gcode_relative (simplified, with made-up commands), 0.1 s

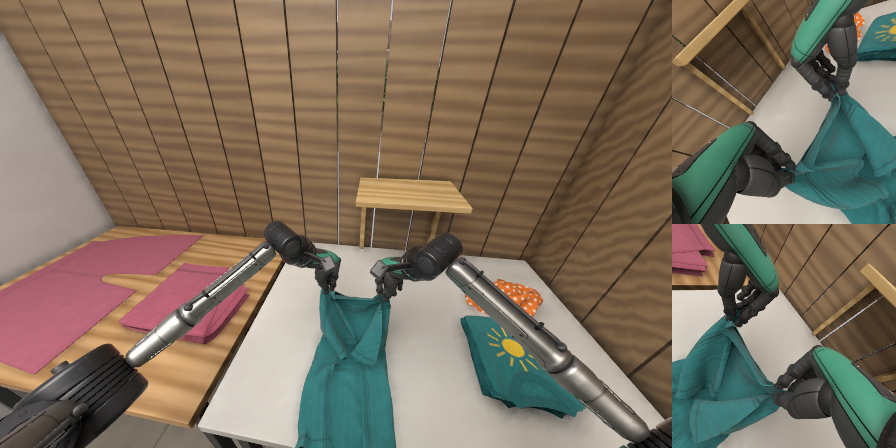R 521 -43 958, -4 3 -100, 89 46 -2, 0, tips 15 42 125, 22 54 127, 2 48 126, -13 47 122, -28 49 109. L 531 101 953, -4 -2 -100, -86 51 3, 0, tips 14 -39 125, 22 -52 126, 1 -50 126, -13 -47 122, -27 -49 109. Base. Camera 118 14 1392, 85 13 -50, 15 -99 -1

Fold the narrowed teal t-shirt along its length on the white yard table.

T1 G91 G1 X8.9 Y-0.4 Z-7.0 A-0.2 B0.7 C0.0 S0.0
T2 G91 G1 X8.5 Y-0.7 Z-6.5 A0.2 B1.0 C0.1 S0.0
